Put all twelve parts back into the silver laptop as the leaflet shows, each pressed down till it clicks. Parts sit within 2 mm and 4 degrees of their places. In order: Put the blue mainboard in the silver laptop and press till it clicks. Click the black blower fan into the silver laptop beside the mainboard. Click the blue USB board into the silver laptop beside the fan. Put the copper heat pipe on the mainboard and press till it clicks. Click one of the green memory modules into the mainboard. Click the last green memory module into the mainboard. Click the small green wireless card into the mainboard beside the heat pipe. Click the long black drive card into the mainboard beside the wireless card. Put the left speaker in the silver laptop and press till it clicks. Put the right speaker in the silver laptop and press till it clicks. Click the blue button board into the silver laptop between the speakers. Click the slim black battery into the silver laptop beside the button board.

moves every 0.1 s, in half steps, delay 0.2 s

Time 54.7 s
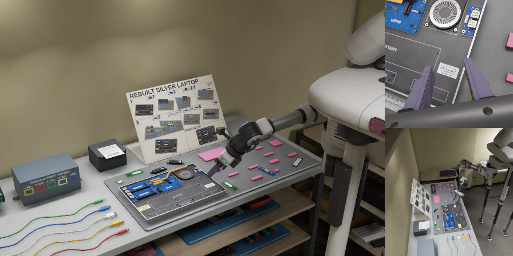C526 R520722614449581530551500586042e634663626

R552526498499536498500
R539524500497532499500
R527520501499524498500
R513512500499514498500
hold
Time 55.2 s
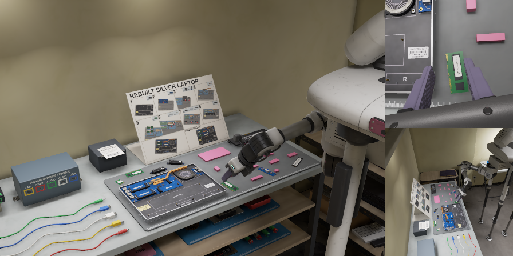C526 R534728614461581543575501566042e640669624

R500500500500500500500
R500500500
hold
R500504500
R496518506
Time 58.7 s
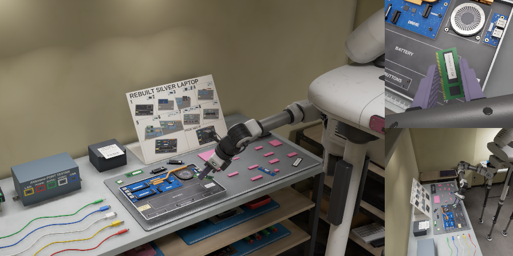C526 R507722609447582523539499592028e621663629

R425498481500462500500
R425502481500464500500
R425504481500464500500
R425506481501462502500
R428506482501462502500
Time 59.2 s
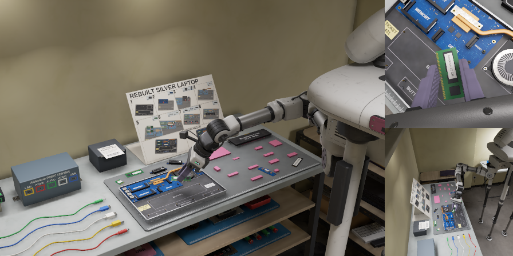C526 R486721604443582503504499600028e606662630

R428510482500462500500
R430514481500462500500
R434518482501464502500
R442520485501464502500
R456520489500468500500
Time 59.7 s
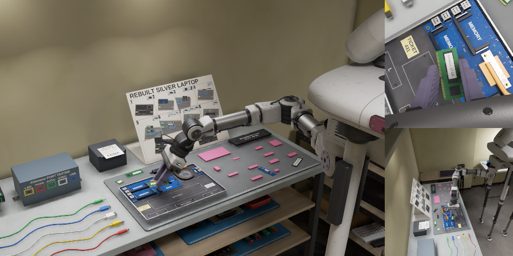C526 R466723599445582483469499595028e587668627

R470518492500476500500
R484512494501488502500
hold
hold
hold
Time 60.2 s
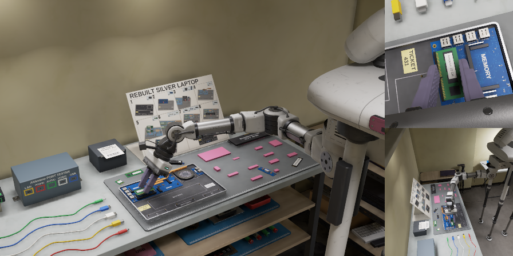C526 R456728596450581470447499585028e575675623

R501500502
R502500504
R501504502
R500510500
R500512500
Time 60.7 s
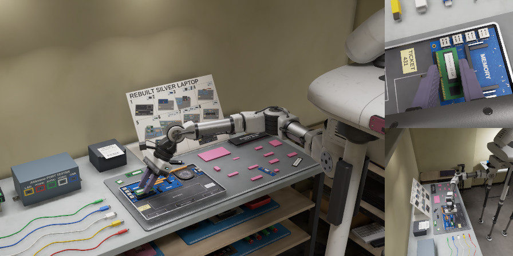C526 R456728596450581470447499585028e576675623

R500508500500498500510
R500504500500500500505
hold
hold
hold
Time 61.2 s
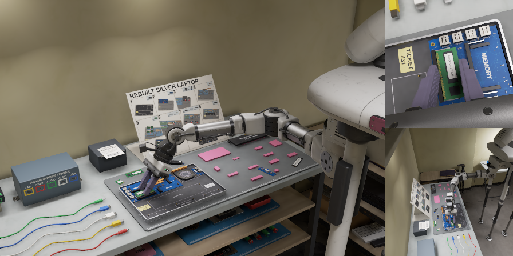C526 R456730596450581470447499585028e575676623

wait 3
R500496500
R500490500
R498490501
R498494501500500500474
R498498501
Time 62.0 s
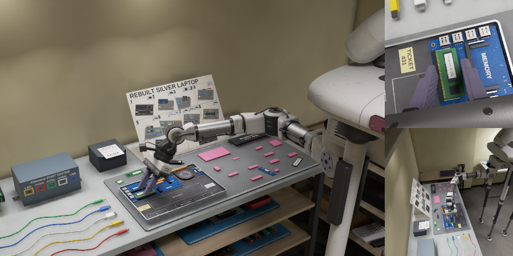C526 R456729596450581470447499585033e575676623

R498502501
R500508500
R500512500
R500510500
hold
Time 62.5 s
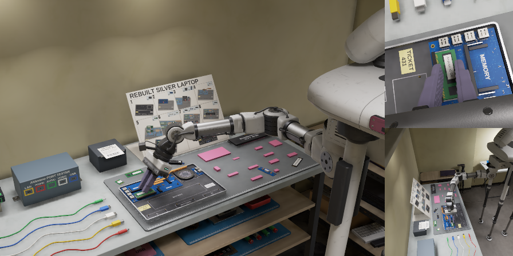C526 R456729596450581470447499585010e575676623

hold
R499512498
R497520497
R497526497
R497532497501498497500
R497532497
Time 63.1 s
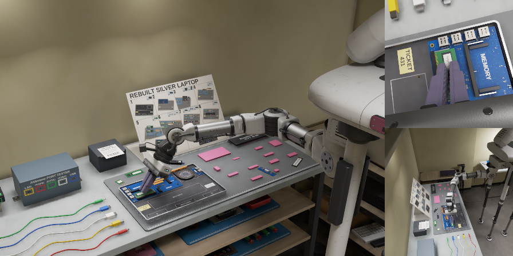C526 R456730596449581470447499585005e575677623

hold
hold
R497498499
R501468502
R501442502
R503430501
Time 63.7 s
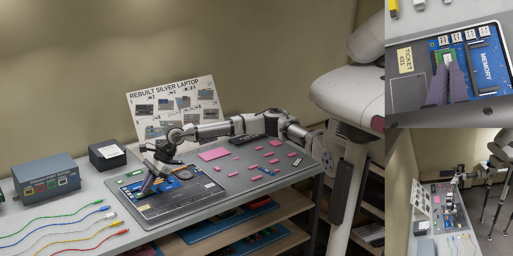C526 R456730596450581470447499585005e575677622

R500426500
R497426499
R495438498
R494456496
R497478497
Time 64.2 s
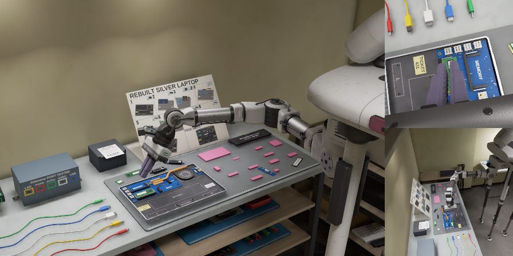C526 R456712596451581470446499584005e575667623

hold
hold
hold
B500501500
B500505500
B500510500
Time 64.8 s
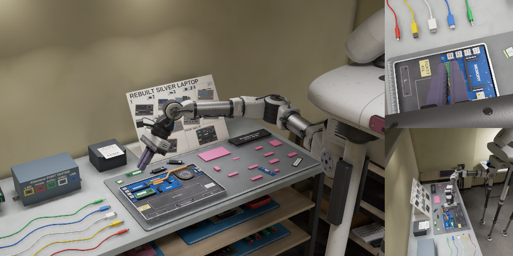C526 R455706595451581469446499584005e574664623

B500516500
B501521500
B501526500
B501530500
B501533501
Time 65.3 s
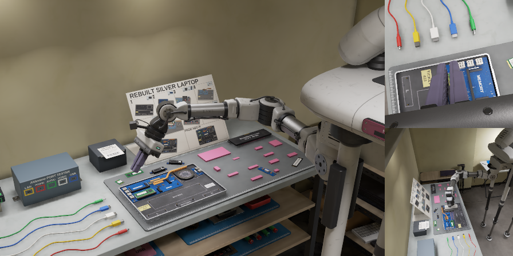C526 R449706591450581469446499584005e569664619

B501536501
B501539500
B501541500
B501542500
B501543500
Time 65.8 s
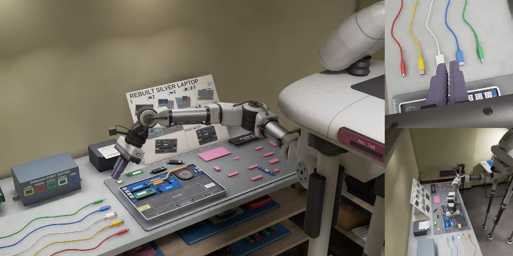C526 R432706580451581469446499584005e553664609

B501543500
B501541501
B501539501
B501537500
B501535500
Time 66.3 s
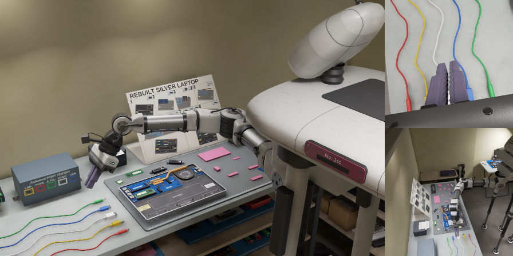C526 R413706567451581469446499584005e534664596

B501532500
B501527500
B501522500
B501517501
B500513500
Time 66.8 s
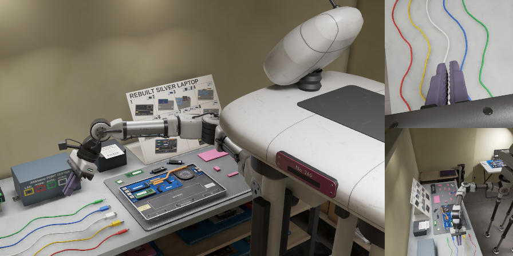C526 R399706557451581469446499584005e519664586

B500507500
hold
hold
hold
hold
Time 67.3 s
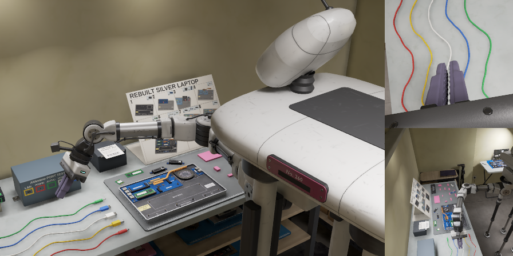C526 R395706554451581469446499584005e514664582

R512502521501500497532
R527504545502500495500
R540506568504502494500
R548510581504502494500
R555514591506502493500
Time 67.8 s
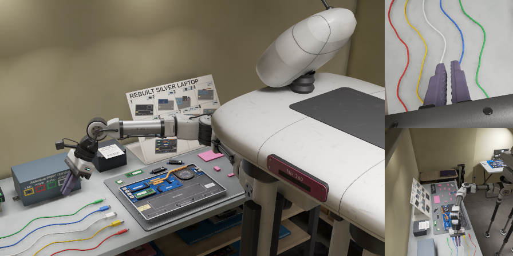C526 R399707561453583470446499584015e517664583

R557514597505500491500
R558514599505500491500
R559516596503502492500
R559518596505502491500
R557520597505500491500
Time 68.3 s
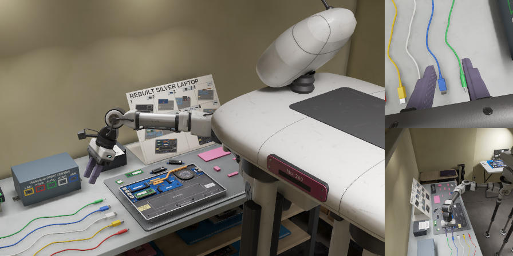C526 R414710586458587474447499585037e527665587

R557520597505500491500
R557522597505502491500
R557524597506502493500
R557526595506502493500
R554528590505502491500
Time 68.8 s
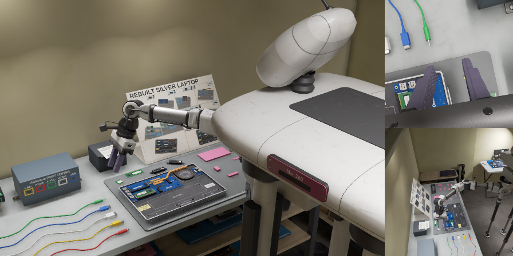C526 R430716612464591478448500585037e533666588

R547528580505502491500
R537526562504500494500
R527522545502500495500
R515514524
R504504509
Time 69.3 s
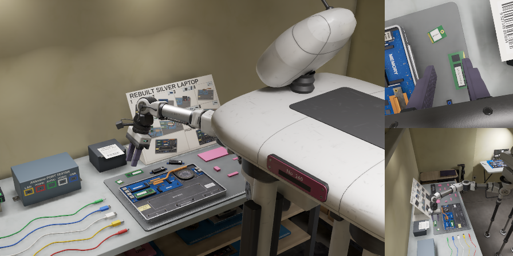C526 R442723633469593482449500586037e532668588

R500500500502500499500
hold
R500500500
R498502501502500499505
R495518502506498493500
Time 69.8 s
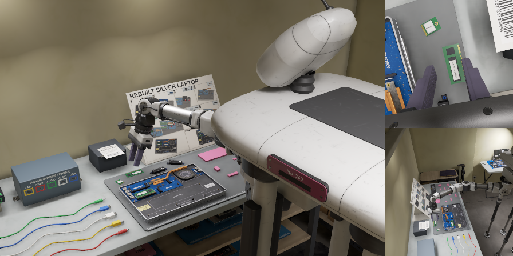C526 R444724635471594482449500586037e530668587

R493534503509498485500
R491544504510498484500
R493542503509498487500
R498534501
R500524500501500497500
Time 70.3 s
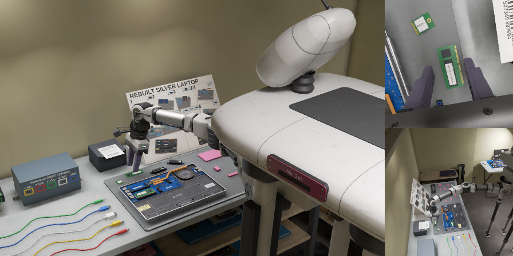C526 R442731636480597488448499585042e525669586

R501516502
R498510501
hold
hold
hold
R499504498500500500460
